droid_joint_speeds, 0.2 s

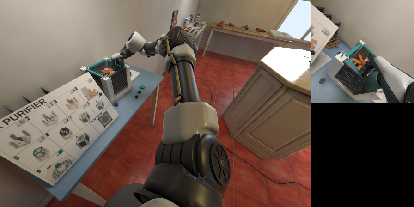R joints -45 118 53 5 41 110, 550 -601 210, 6 3 -100, 99 12 7, 5, tips 18 40 122, 21 60 124, 4 58 122, -10 40 66, -22 39 60. Torso joints 269. Base. Head -64 42. Camera 76 -81 610, 26 -66 -70, -89 -44 9

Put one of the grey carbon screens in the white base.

[0.12, 0.00, -0.04, -0.17, 0.10, 0.13, 0.96, 0.000, 0.000, 0.000, 0.000, 0.000, 0.000, 0.000, 0.000, 0.000, 0.000, 0.000, 0.000, 0.000, 0.000, 0.000, 0.000, 0.000, 0.000, 0.00, 0.00, 0.00]
